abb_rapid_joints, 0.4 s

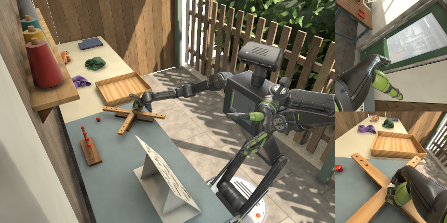R joints 15 52 -3 75 9 -77 115, 460 -668 70, 45 -15 -88, -35 -93 -2, 6, tips 18 30 107, 18 59 108, 7 43 74, -10 40 66, -22 39 59. L joints 5 129 30 118 -112 63 1, 487 333 648, 97 -26 -2, -24 -91 33, 96, tips 15 12 123, 21 -106 124, 4 -106 125, -13 -107 122, -28 -104 102. Torso joints 456. Base. Camera 936 715 1151, -38 -70 -60, -87 50 -2
T_ROB_R: MoveAbsJ [15.0,52.3,-3.2,74.8,9.4,-76.8,114.7], vmax, fine, tool0;
T_ROB_R: g_MoveTo 5.6;
T_ROB_R: Set_thumb [17.7,30.3,107.0];
T_ROB_R: Set_index [18.4,58.5,108.0];
T_ROB_R: Set_middle [6.6,43.2,73.9];
T_ROB_R: Set_ring [-9.8,40.4,65.9];
T_ROB_R: Set_little [-21.5,38.9,59.4];
T_ROB_L: MoveAbsJ [4.5,128.9,29.8,117.5,-112.3,62.9,0.6], vmax, fine, tool0;
T_ROB_L: g_MoveTo 96.0;
T_ROB_L: Set_thumb [15.0,12.0,123.1];
T_ROB_L: Set_index [21.1,-105.7,124.2];
T_ROB_L: Set_middle [4.0,-106.2,125.3];
T_ROB_L: Set_ring [-12.6,-106.9,121.5];
T_ROB_L: Set_little [-28.2,-104.4,102.2];
Set_torso [455.8];
Set_base [0.0,0.0,0.0];

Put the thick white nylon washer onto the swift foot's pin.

T_ROB_R: MoveAbsJ [15.0,52.2,-3.2,74.7,9.4,-76.8,114.6], vmax, fine, tool0;
T_ROB_R: g_MoveTo 0.5;
T_ROB_R: Set_thumb [17.8,34.8,104.8];
T_ROB_R: Set_index [19.4,52.9,105.9];
T_ROB_R: Set_middle [6.7,43.2,68.6];
T_ROB_R: Set_ring [-9.8,40.3,60.6];
T_ROB_R: Set_little [-20.0,38.9,54.2];
